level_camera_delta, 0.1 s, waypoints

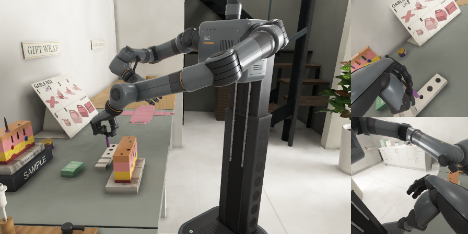R -87 249 1097, 69 70 19, 27 0 -96, 62, tips 16 7 124, 27 86 125, 6 86 125, -16 85 121. L -271 375 923, 3 99 14, 96 1 -27, 0, tips 17 -35 107, 24 -52 109, 6 -44 70, -13 -41 62. Base. Camera 471, 0 30 95, 100 -1 0

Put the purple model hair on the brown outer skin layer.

R500500500499499500501t500499500i500500500m500500500r500500500 L533427449500500500501t501498499i500502499m500500500r500501501 B500500500
